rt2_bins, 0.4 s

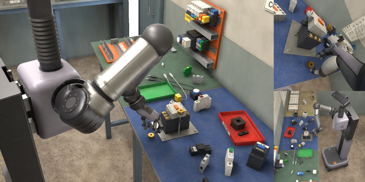R 368 -74 47, -1 0 -100, 57 -82 0, 35, tips 13 15 104, 20 63 105, 5 63 105, -8 33 55. Base. Camera -148 -757 792, 46 70 -55, 83 -55 0

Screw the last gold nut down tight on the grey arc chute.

0 128 128 121 128 128 128 143 128 128 128 128 128 128 128 128 128 128 128 128 128 128 128
